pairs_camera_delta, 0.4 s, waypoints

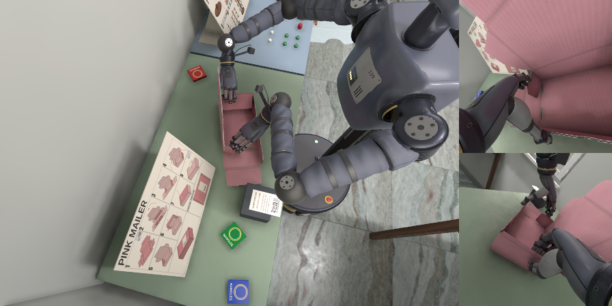R 12 -248 1091, 0 56 83, 9 82 -56, 20, tips 15 31 123, 21 66 125, 4 66 125, -12 64 122, -27 64 109. L 74 -62 1008, -3 39 92, 86 -47 23, 96, tips 15 20 119, 21 -121 114, 2 -120 117, -12 -115 117, -28 -112 97. Base. Camera 973, 1 -39 -92

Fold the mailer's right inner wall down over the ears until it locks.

R: position x=-2 y=+7 z=+11 rotation rx=+10.0 ry=-0.5 rz=+0.3 grip=-3 thumb thumb_x=+0 thumb_y=-3 thumb_z=+1 index index_x=+0 index_y=+0 index_z=+1 middle middle_x=+0 middle_y=-1 middle_z=+0 ring ring_x=+0 ring_y=+2 ring_z=+0 little little_x=+0 little_y=+4 little_z=+0 | L: position x=-1 y=+3 z=+6 rotation rx=+0.6 ry=+1.8 rz=-0.6 thumb thumb_x=+1 thumb_y=-2 thumb_z=+1 index index_x=+0 index_y=+5 index_z=+2 middle middle_x=+2 middle_y=+2 middle_z=+1 ring ring_x=+0 ring_y=+1 ring_z=+0 little little_x=+0 little_y=-1 little_z=+0 | base forward=+0 left=+0 turn_left=+0.0
